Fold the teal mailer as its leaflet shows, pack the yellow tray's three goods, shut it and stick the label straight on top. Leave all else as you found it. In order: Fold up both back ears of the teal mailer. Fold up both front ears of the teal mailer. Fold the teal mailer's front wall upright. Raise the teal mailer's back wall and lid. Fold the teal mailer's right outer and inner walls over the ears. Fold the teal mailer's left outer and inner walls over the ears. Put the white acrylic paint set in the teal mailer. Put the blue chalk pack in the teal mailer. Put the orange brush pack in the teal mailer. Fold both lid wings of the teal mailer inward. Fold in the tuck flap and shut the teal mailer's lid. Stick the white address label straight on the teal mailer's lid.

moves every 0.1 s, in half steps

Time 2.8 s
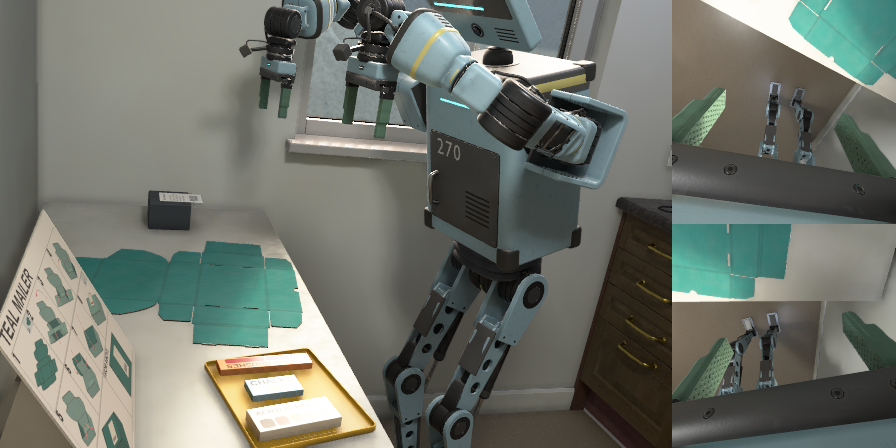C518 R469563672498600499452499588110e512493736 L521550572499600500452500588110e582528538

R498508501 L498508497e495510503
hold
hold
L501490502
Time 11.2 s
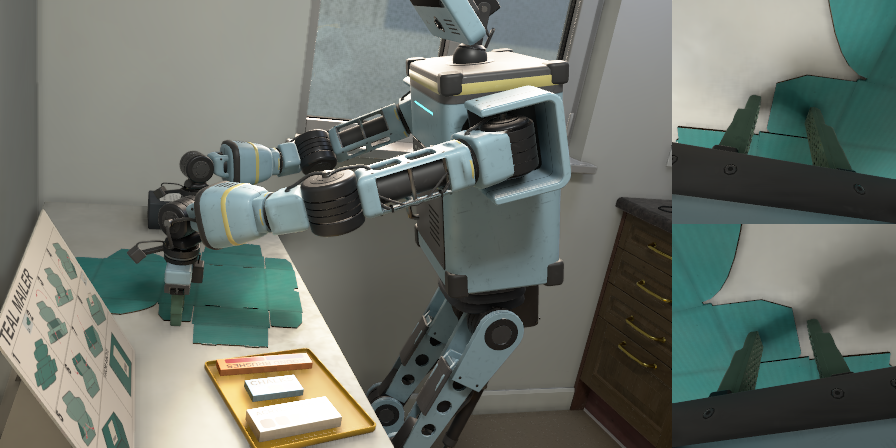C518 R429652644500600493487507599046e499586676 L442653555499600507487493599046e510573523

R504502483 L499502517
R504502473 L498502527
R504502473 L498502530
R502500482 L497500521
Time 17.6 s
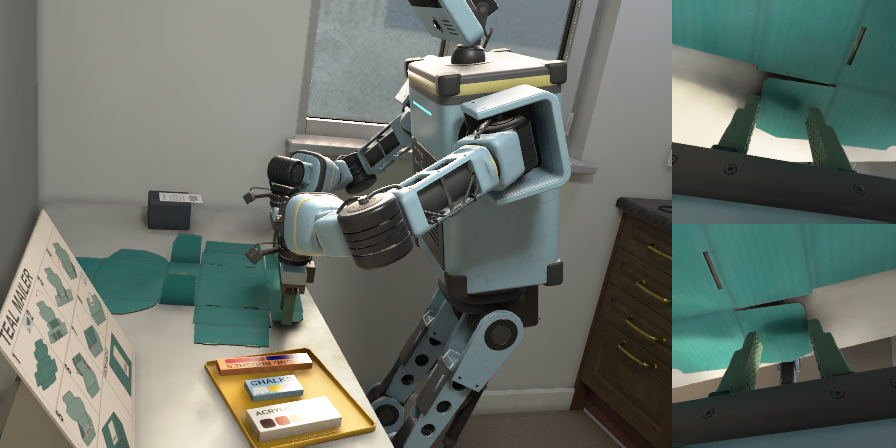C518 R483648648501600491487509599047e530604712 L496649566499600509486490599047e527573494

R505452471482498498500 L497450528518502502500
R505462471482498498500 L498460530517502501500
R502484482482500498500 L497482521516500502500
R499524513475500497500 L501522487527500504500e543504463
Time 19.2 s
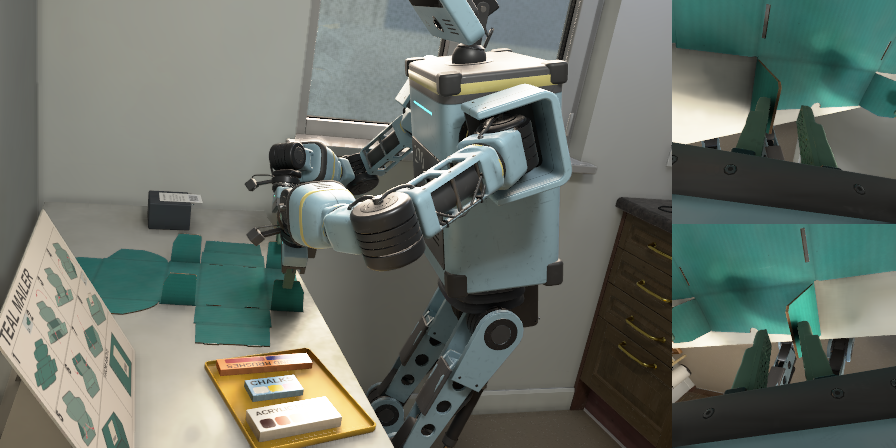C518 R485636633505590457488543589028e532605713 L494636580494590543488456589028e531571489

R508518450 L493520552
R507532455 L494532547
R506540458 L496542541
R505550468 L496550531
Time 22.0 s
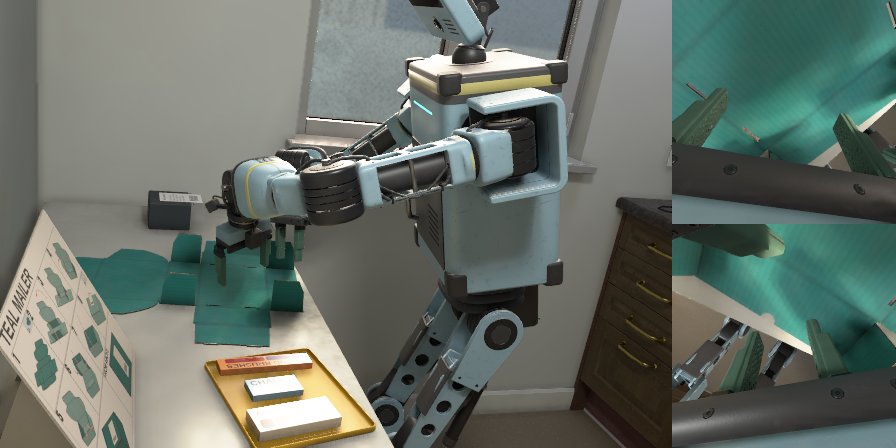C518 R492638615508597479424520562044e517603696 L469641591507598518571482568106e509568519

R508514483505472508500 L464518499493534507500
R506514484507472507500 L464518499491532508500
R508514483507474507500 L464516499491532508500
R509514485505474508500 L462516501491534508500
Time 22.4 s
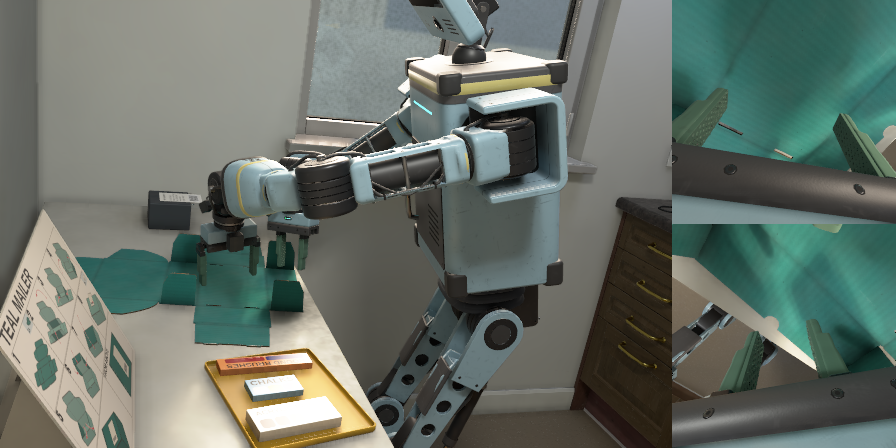C518 R493641611507599486412513546044e515602691 L460645591505599511587490548106e507568528

R507512486505474508500 L462518501492534505500
R506512484505474508500 L464518499492534505500
R508514483505474508500 L464516499491534508500
R507514481507474510500 L462516501491532508500
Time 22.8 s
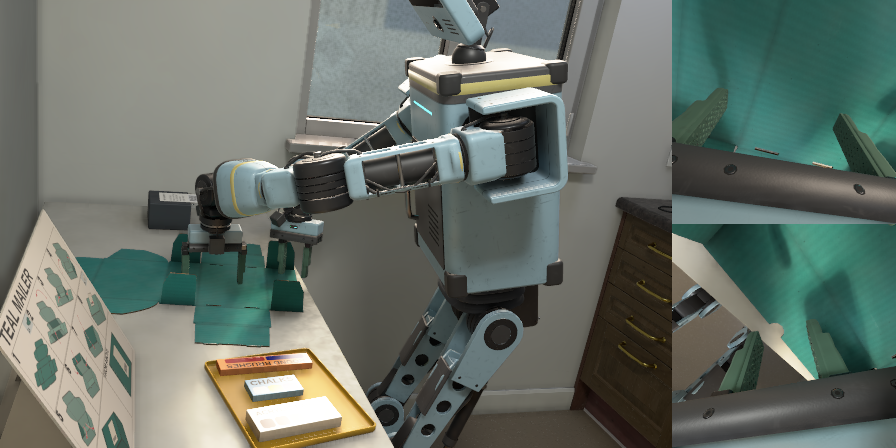C518 R495644608503599490405506530044e513601687 L453649591503600504596496527106e505569539

R506514484507472510500 L465518501493530507500
R506514484505472508500 L478530500496520505500
R508512483505474508500 L493538500
R508512483505474508500 L500526500
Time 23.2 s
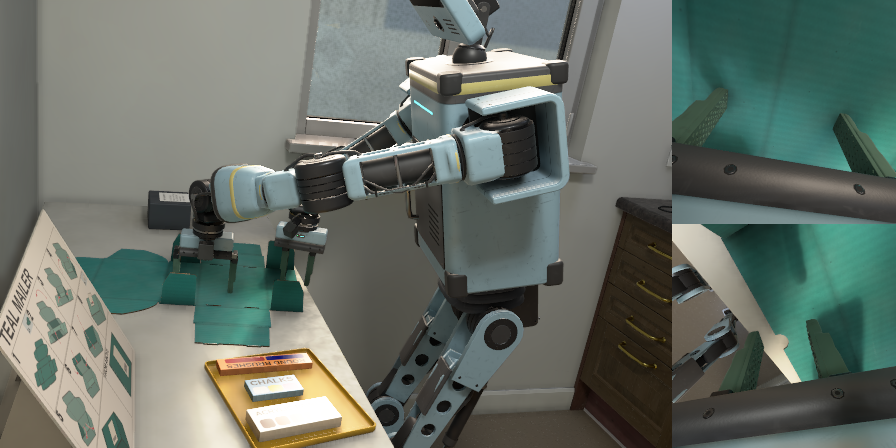C518 R497647604497600496400497507044e511600682 L448653591500600500599500513106e506571547

R505514482505474508500
R504514483505474508500
R502514484505476508500
R501520490503484505500
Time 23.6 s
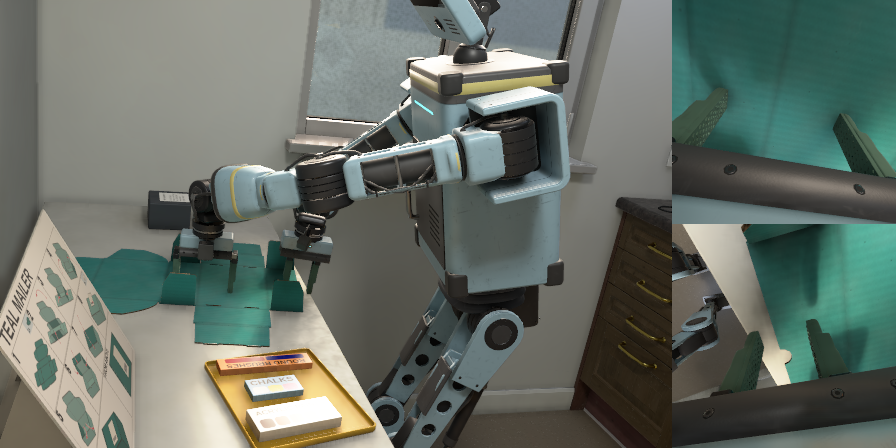C518 R498651600491600499401491488044e510600678 L448653591500600500599500513106e506572547

R498526497
R497518499 L500520500
hold
hold
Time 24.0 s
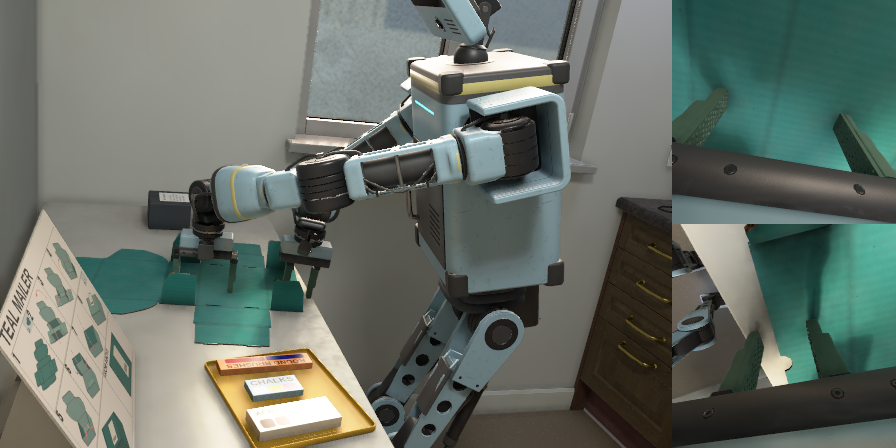C518 R498653600492600499401491486044e510600677 L448653591500600500599500513106e506572548

R486506500
R476504499
R467502500
R468502499
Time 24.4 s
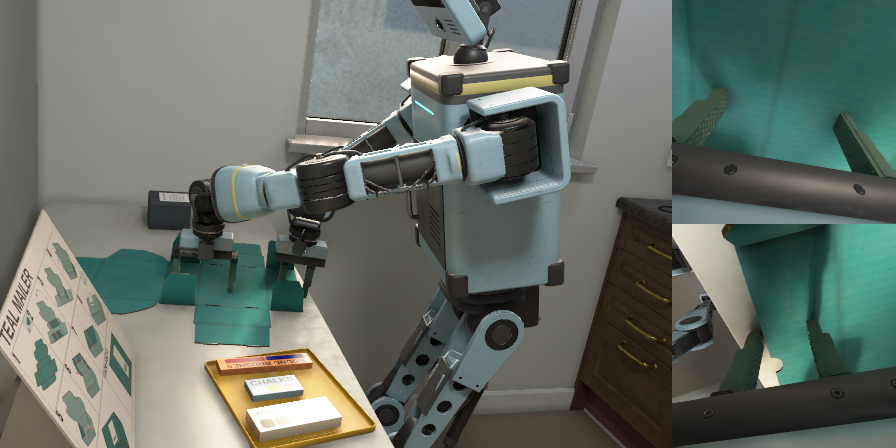C518 R495653600492600499401492486045e509599677 L448653591500600500599500513106e506572548

R477500498
R484496498
R486484500498500508500
R484468498498500511500
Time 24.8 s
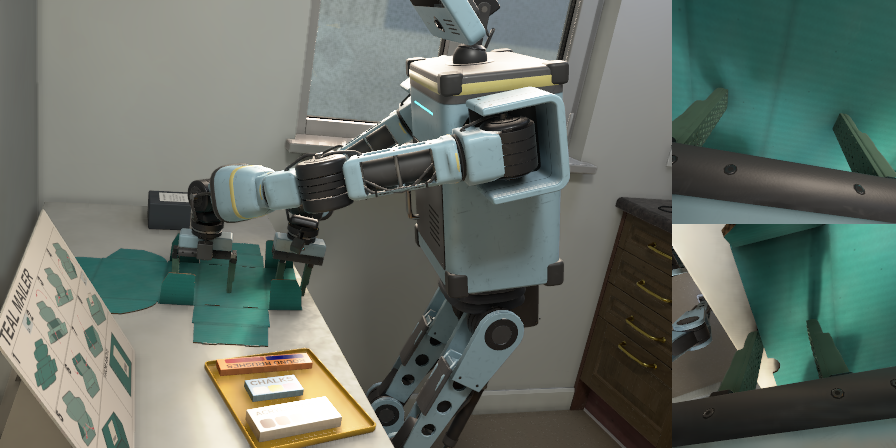C518 R494651600491600499401491486045e509599677 L448653591500600500599500513106e506572548

R477454498497500514500
R470444498498502516500
R470454498498502516500
R487480499498500511500
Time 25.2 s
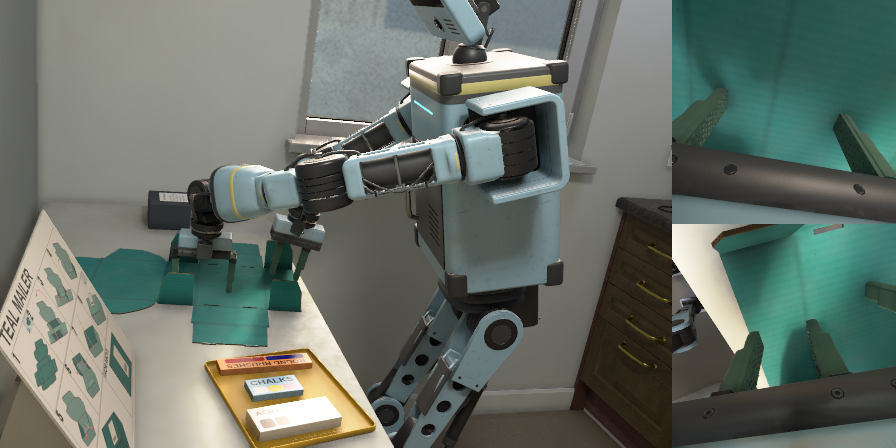C518 R489641600481598498403481487044e506595677 L448653591500600500599500513106e506572548

R508508502495500510500
R527528504492498510500
R535538506492498510500
R531536504489498509500
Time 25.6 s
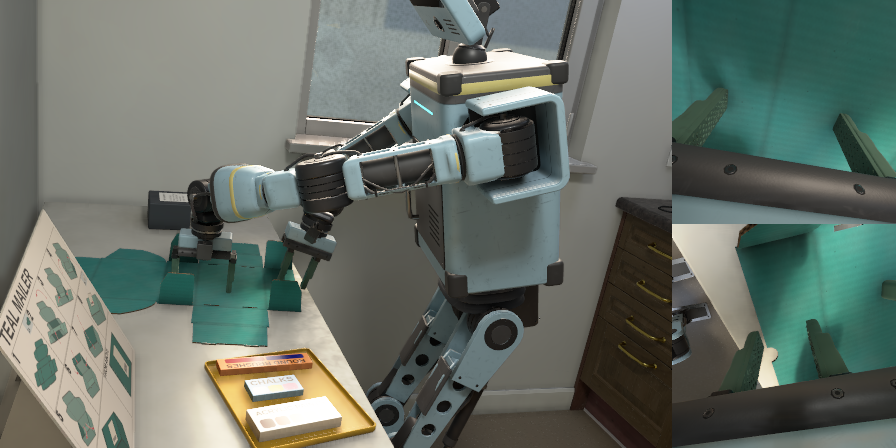C518 R494646600474596493405473487044e509599681 L448653591500600500599500513106e506572548

R507526500485496510500
R483512496479494509500e506500539
R477492498474492507500
R484476498470490505500
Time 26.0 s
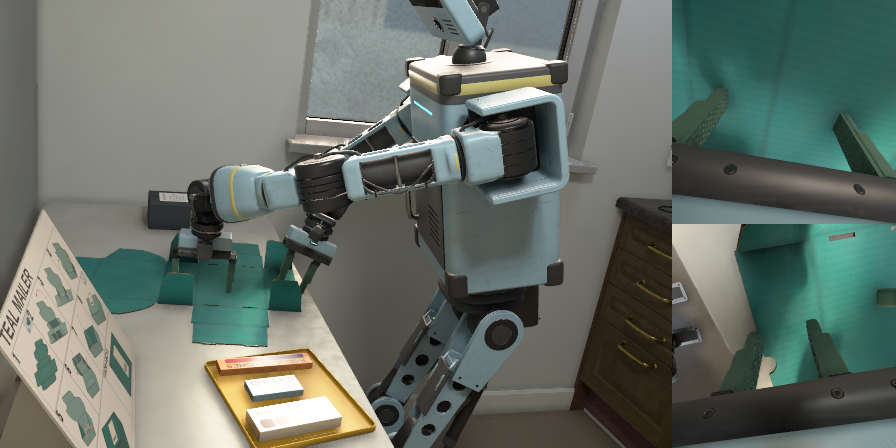C518 R493649600468592478407465487044e512600689 L448653591500600500599500513106e506572548

R482462498472490504500
R475454497475490502500
R463460495484494498500
R455474493497498495500
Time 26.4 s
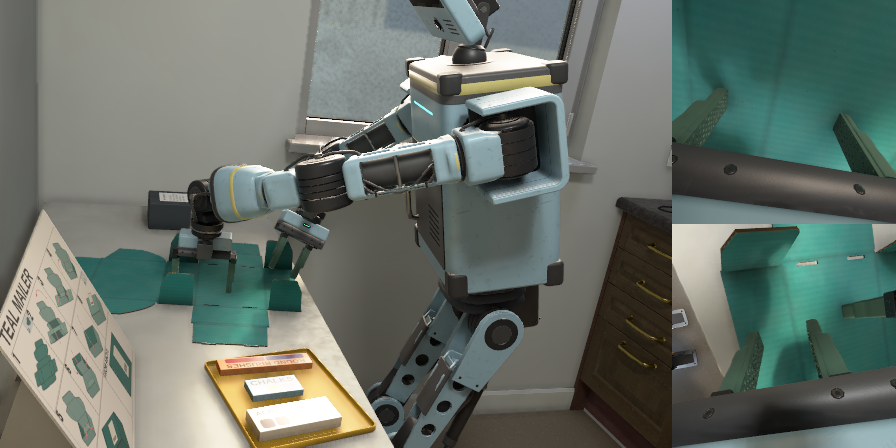C518 R487639599469586460408462488044e512596698 L448653591500600500599500513106e506572548

R455492493502500489500
R463506495504500483482
R479516497504500476500
R493522500503500472467
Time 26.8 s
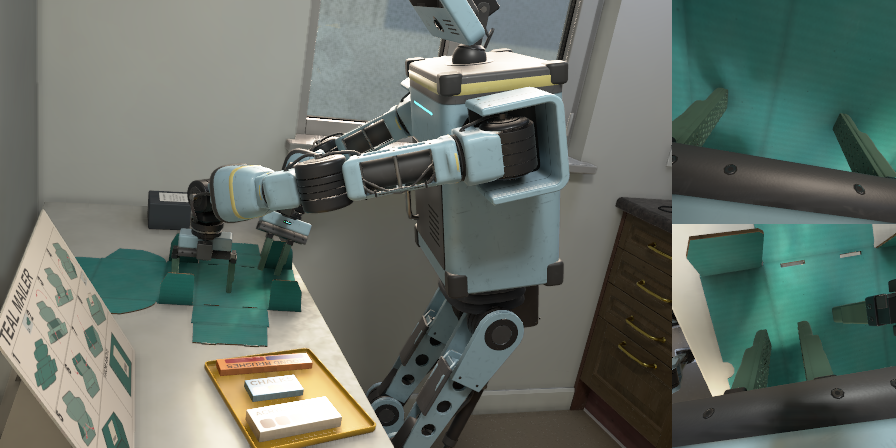C518 R481641599483591462404476487021e508593695 L448653591500600500599500513106e506572548

R503518501503500472500
R507508500504500473486
R506504501504500476500
R501504502502500482500
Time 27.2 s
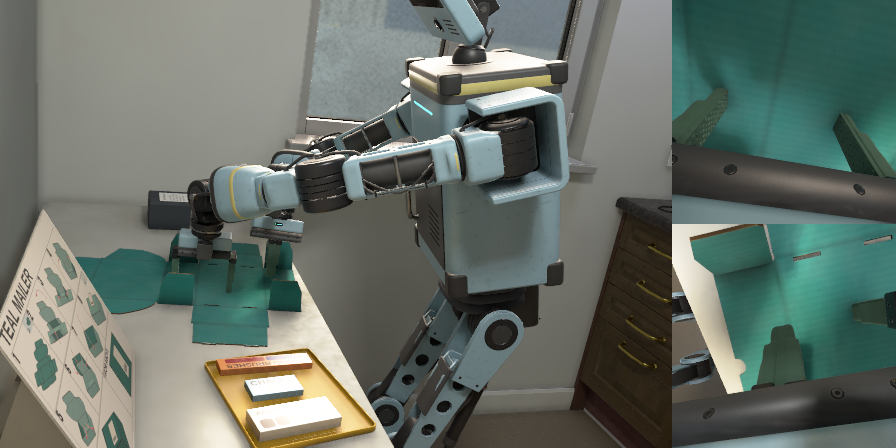C518 R482643599499593464401493487000e506592692 L448653591500600500599500513106e506572548

R497502499502500489500
R494504499502500492500 L507518500e502502499
L507504500e497494492
L502492496
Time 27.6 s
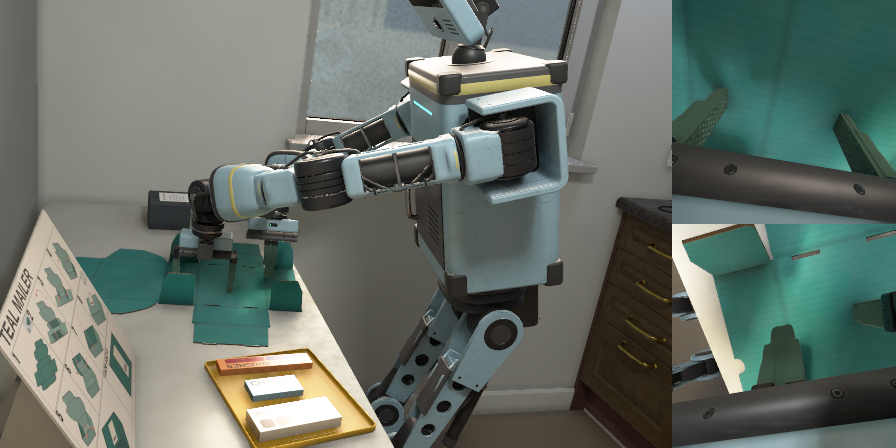C518 R481643599505593465401500487000e505592690 L448653591500600500599500513106e505571547

L480486477500498504500
L457484456499498510500
L457492444499500510500
L467498438500500507500
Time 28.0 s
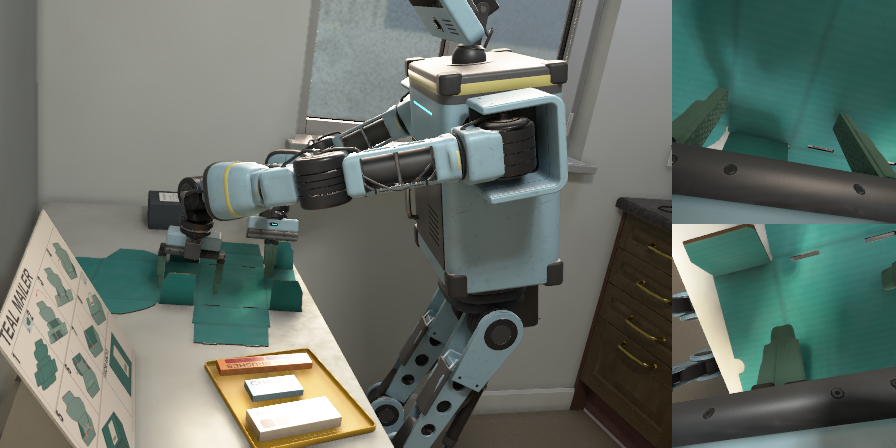C518 R481643599505593465401500487000e505592690 L441650583495600499599505513106e505569543

L484500432
L502500432
L506502458
hold
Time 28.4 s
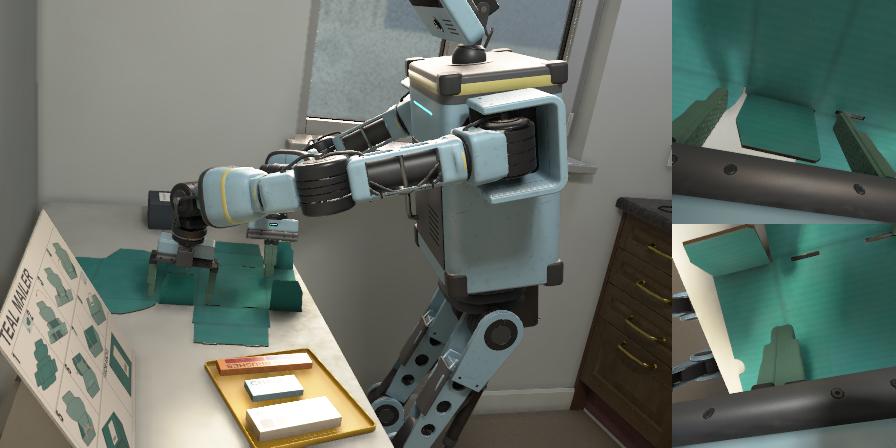C518 R481643598505593465401500487000e505592690 L440650569493600499599507513106e506569533

hold
hold
hold
L502502499
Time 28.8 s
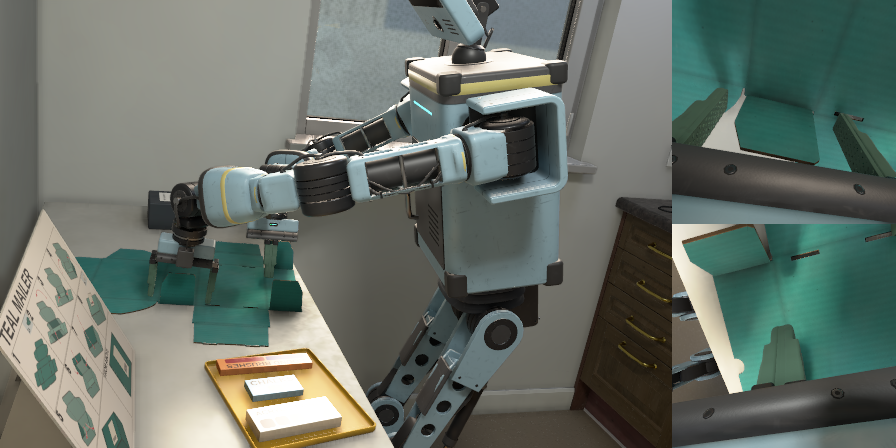C518 R481643599505593465401500487000e505592690 L440650570493600499599507513106e506569533

hold
hold
hold
R516510502509500503540 L499502546e493496540
R529516505520500509540 L501502590499500498500
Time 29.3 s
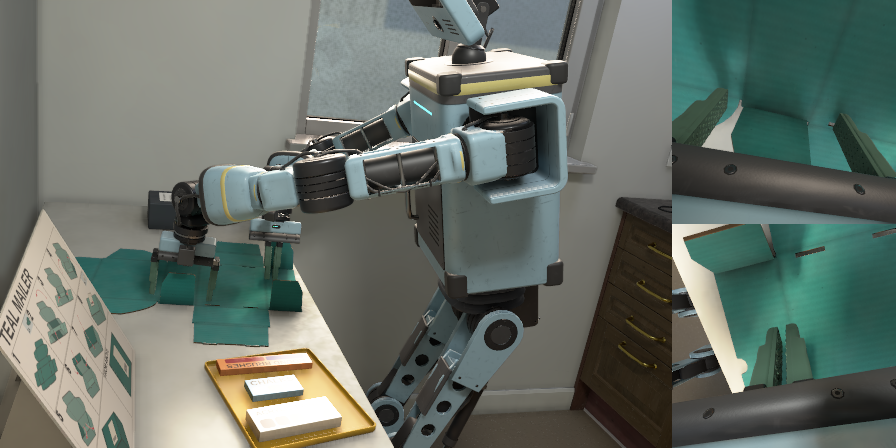C518 R483644599504594467401499487006e505592689 L440650573493600500599507513106e505568536

R535518506523500509538 L529504600500500493500
R535516506523500509500 L553512582501498487500
R534516504523502509500 L541528545
R534516502523502509500e494498468 L514540515501500497500
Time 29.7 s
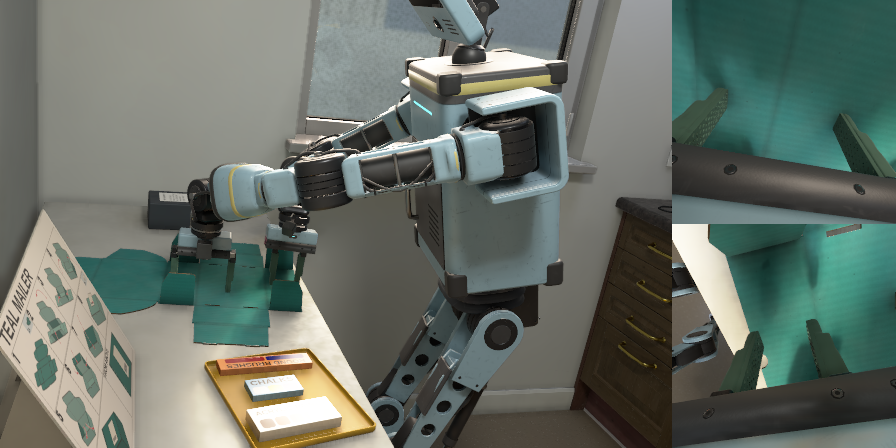C518 R491648600496599486401494487044e505592684 L447653591499600500599501514106e505571547

R534518504524500508500 L503530501
R530518507522500508500 L502528499
R517524504512500504500
R503528501
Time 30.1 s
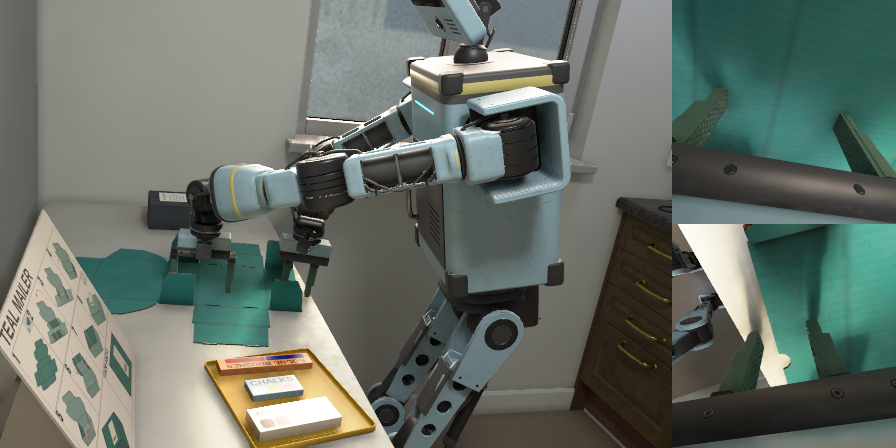C518 R497652601491600498401491486044e504593678 L447653591500600500599500514106e506571549

R496518500
R496512500
hold
hold
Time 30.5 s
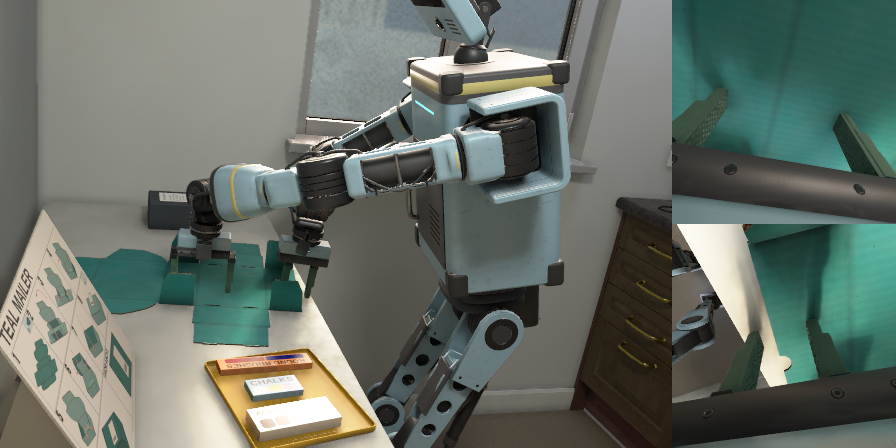C518 R497653601492600499401492486044e505593678 L447653591500600500599500514106e506571549

R486508500
R477506498
R469506496
R462506496499502506500
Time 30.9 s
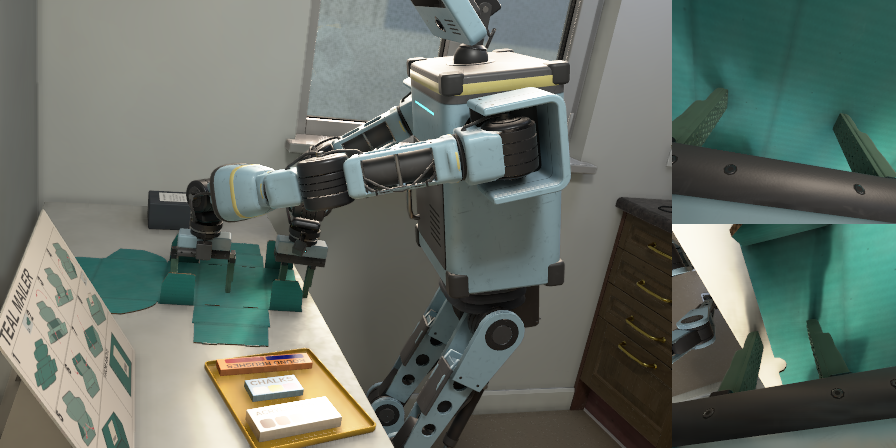C518 R495653600493600499401493486045e504593677 L447653591500600500599500514106e506571549

R470506498
R480506499
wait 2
R483502499
R483498499
R483490499498500508500
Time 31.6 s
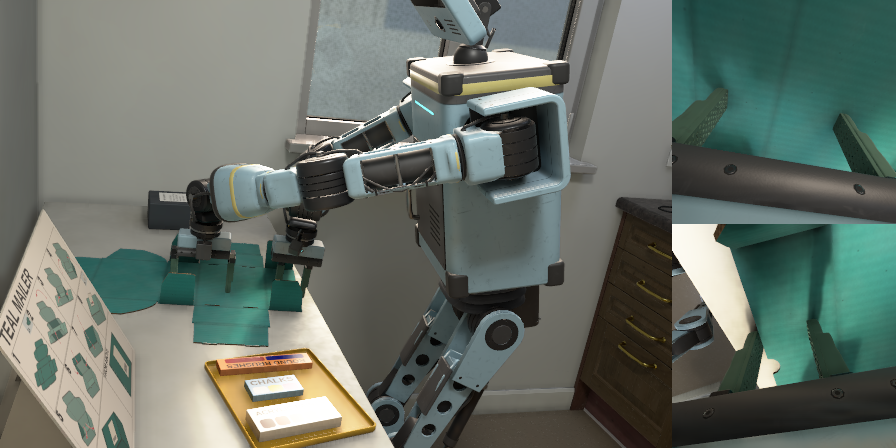C518 R494653600493600500401493486045e504593676 L447653591500600500599500514106e506571549

R483478499498500511500
R481470500498500511500
R478466500498500511500
R476464499498500511500
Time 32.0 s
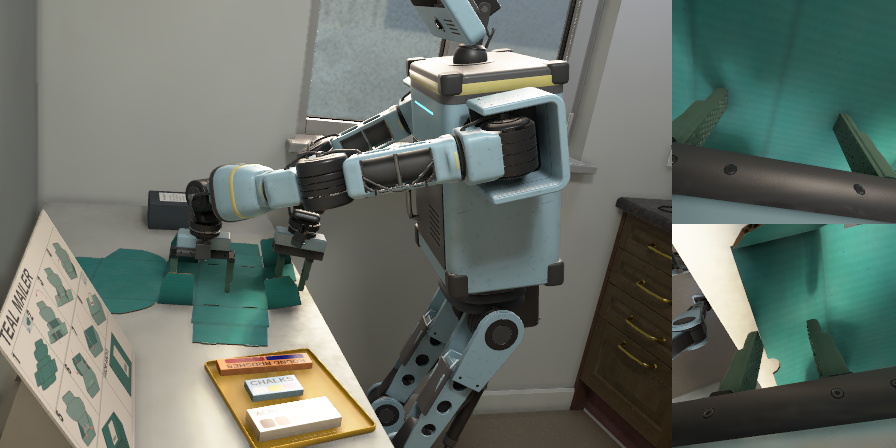C518 R493647600488599499402488486045e503591677 L447653591500600500599500514106e506571550

R473466498498500511500
R473472498498500511500
R473480498498502511500
R478488500
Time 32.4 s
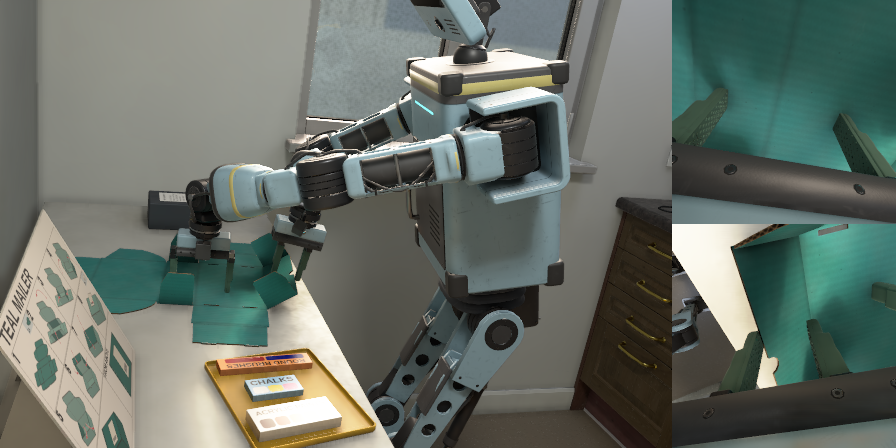C518 R490641599482598497403481486044e501588678 L447653591500600500599500514106e506571550

R484496501499500506500
hold
L504528500
hold
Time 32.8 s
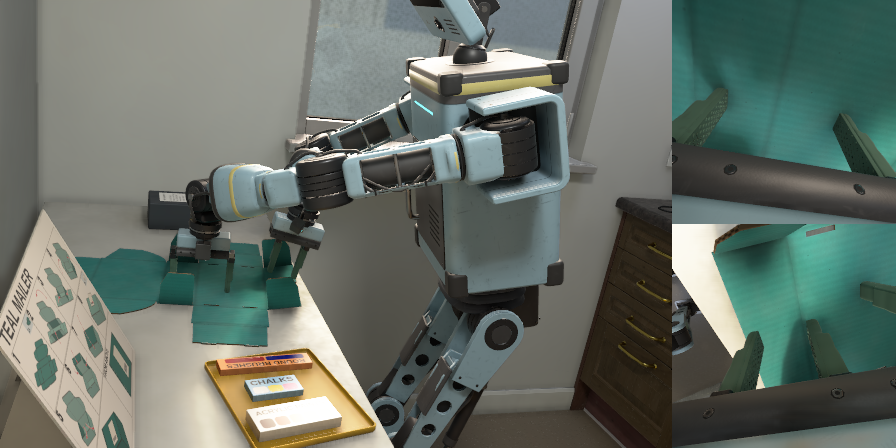C518 R488640600479598497403479487044e501588678 L447653591500600500599500514106e506571549

hold
hold
R494500499
hold
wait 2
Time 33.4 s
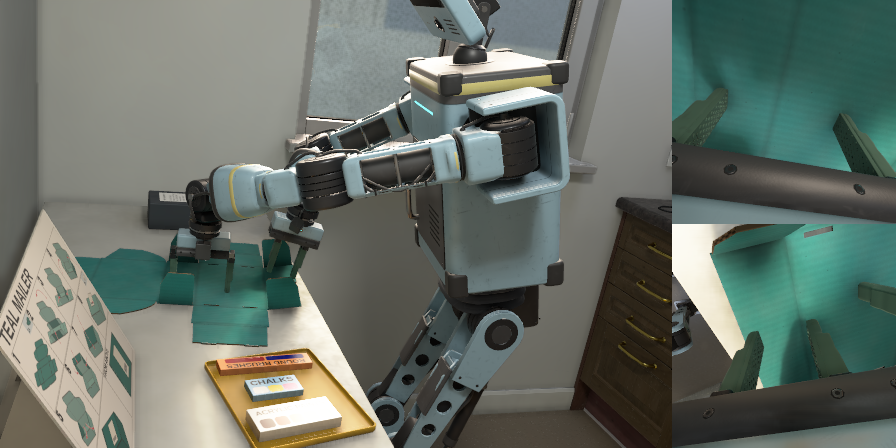C518 R488640599479598497403479487044e501588678 L447653591500600500599500514106e506571549

R522518505
R543538508
R536552508501500502500
R514552503499500503500
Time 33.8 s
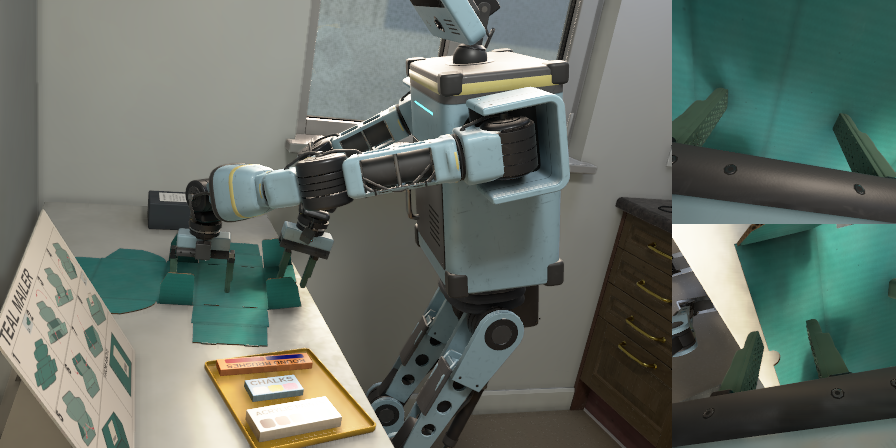C518 R495647601479598497403478486044e504592679 L447653591500600500599500514106e506571549

R489532498499500506500
R473508496497500509500
R475488497489498512500
R480474499478494517500e497488540
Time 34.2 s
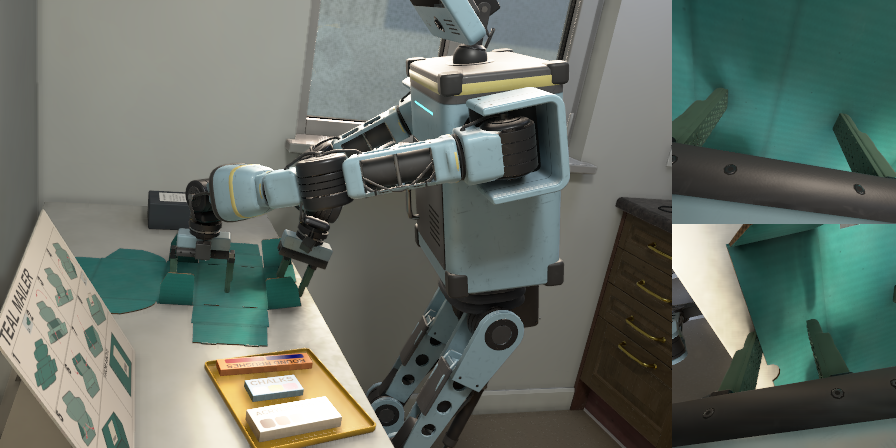C518 R493650600473596493405472486045e505593680 L447653591500600500599500514106e506571550

R476466499471492518500
R473464498470490517500
R473468498472490508500
R470472498474490500500
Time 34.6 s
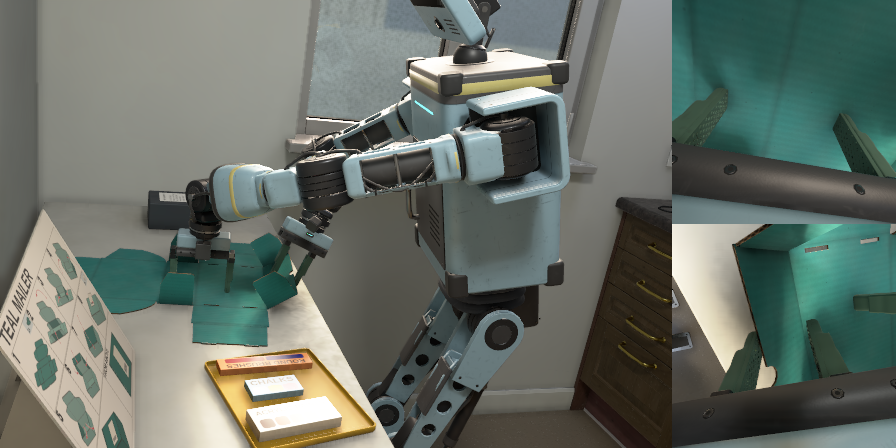C518 R489643599465589471409460487045e505591692 L447653591500600500599500514106e506571550

R466474498480490494500
R460476497486494493500
R457490497495498489500
R459504496501498483481
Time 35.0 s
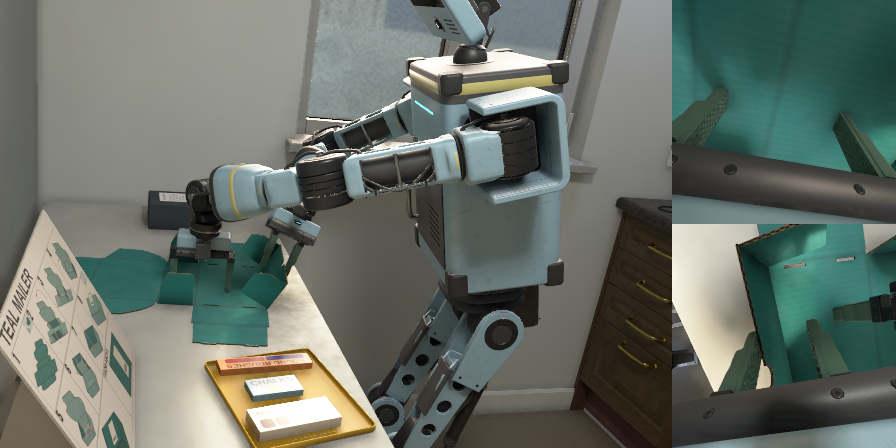C518 R483639599471587460408463487045e505587697 L447653591500600500599500514106e506571550

R471514495502498477500
R487522499503500472468
R496518500505500471500
R499510503504500473487
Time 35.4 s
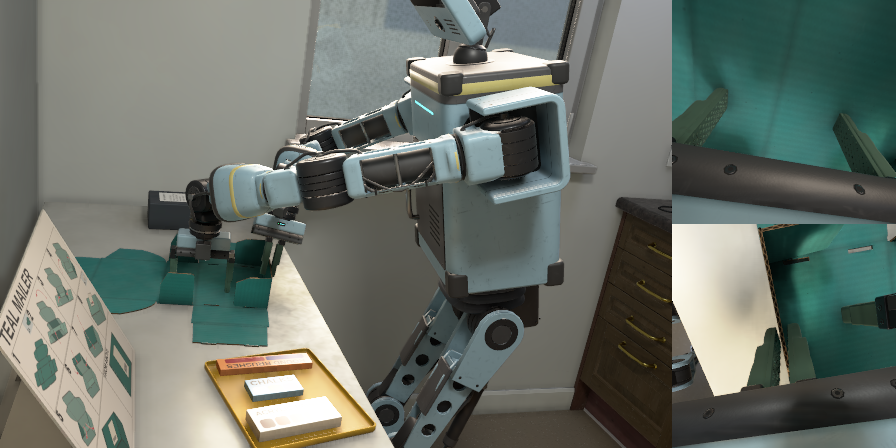C518 R480642598488592462403482486010e502585694 L447653591500600500599500514106e506571550

R498506501503500479500
R491504501504500483500
R493506500502500489500
R493508500503500493500
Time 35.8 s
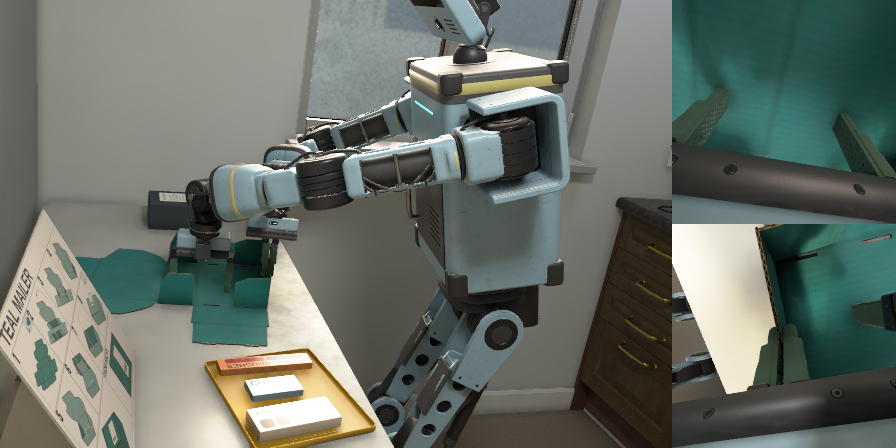C518 R480642599503593464401498486002e501585691 L447653591500600500599500514105e506571550

hold
hold
hold
L506508501
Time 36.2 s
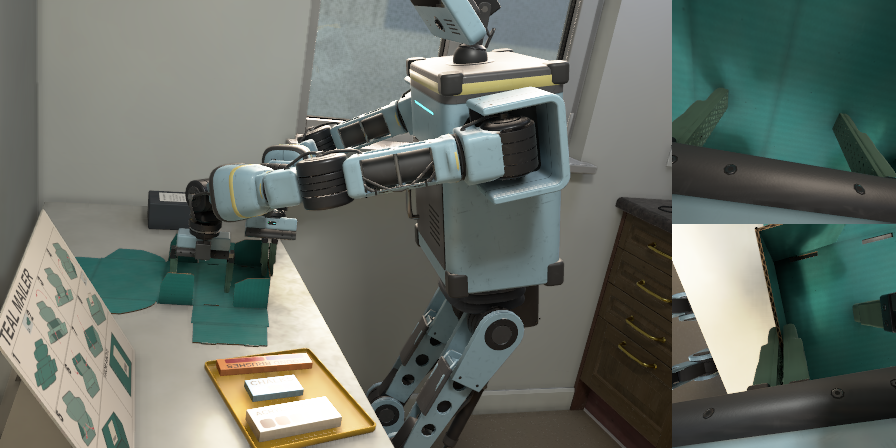C518 R480642598504593464401500487002e501585691 L447653591500600500599500514105e506571550

R496508500502498499500 L502492496
L480486477500500504500
L454484454499500510500
L453494442499500510500
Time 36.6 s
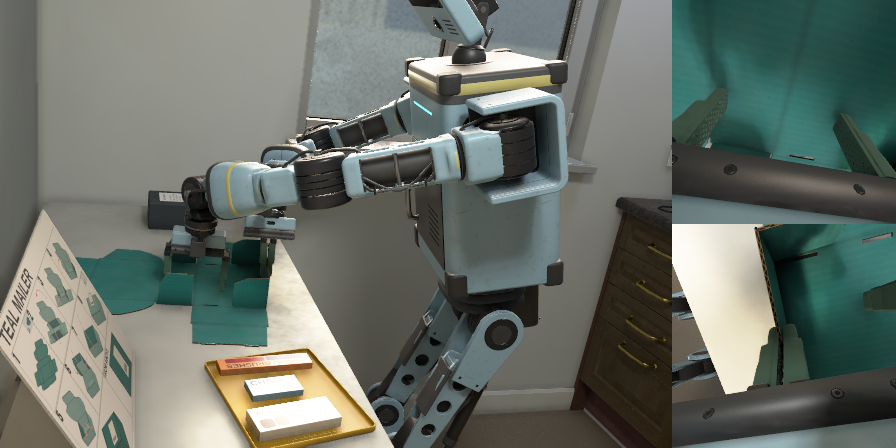C518 R480642598505593464401499486002e501585691 L442651586497600499599503514106e505570546

L464498437500500507500
L484500432e499490451
L502502432e502490437
L506504458500500500500e505496456
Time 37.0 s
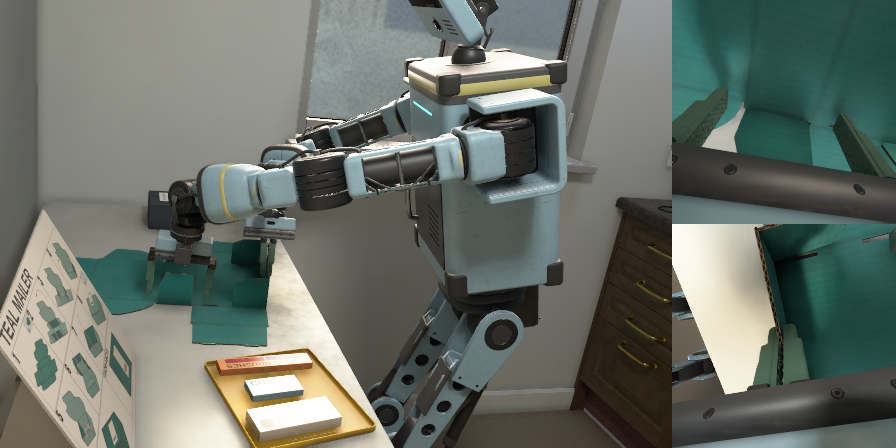C518 R480642598505593464401499486002e501585691 L438650571493600499599507514106e505568536

L503502486e503500486
Le503502501
hold
hold
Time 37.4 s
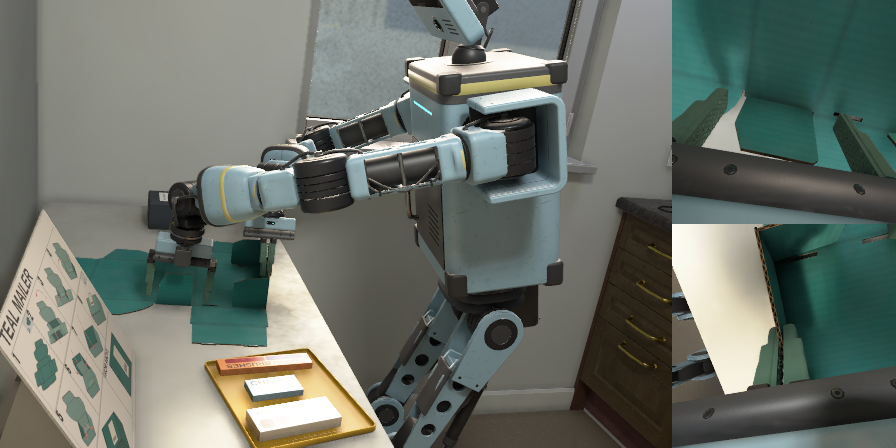C518 R480642598504593464401499486002e501585691 L439650570493600499599507514106e505568534

L500504500500500500500
L500504500
L509502499500500493500
L525496498503498479500
L531490499505498478500
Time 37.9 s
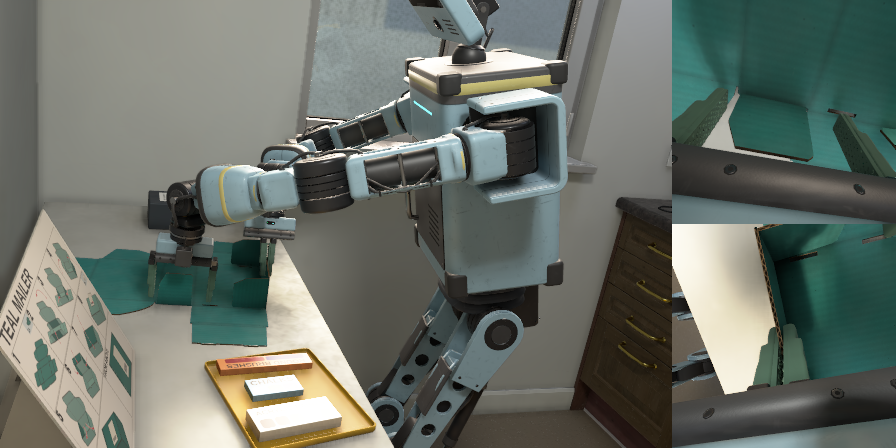C518 R480642598504593464401499486002e501585691 L441649569500600500599500515106e505568535

L525486503502498489500
L524482504
L527478504
L531474504
